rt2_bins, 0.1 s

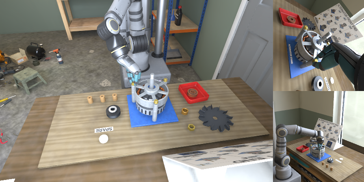R 418 -73 128, -2 0 -100, 79 61 -2, 2, tips 12 29 104, 13 49 105, 6 37 58. Base. Camera 913 -127 527, -74 10 -67, 14 99 -1

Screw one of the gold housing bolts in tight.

0 128 128 128 128 127 90 255 128 128 128 128 128 128 128 128 128 128 128 128
